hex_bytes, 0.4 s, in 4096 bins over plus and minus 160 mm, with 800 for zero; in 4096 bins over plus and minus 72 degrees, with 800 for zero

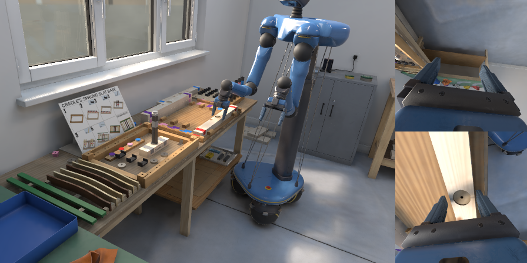R 193 743 1914, -14 99 7, 87 16 -46, 68. L 430 589 1495, -31 81 -49, 84 0 -54, 94. Base. Camera 790, 3 41 91, 100 -7 0

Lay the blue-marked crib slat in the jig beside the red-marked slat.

9435056F280F7D0806392800800800800800800000800800800
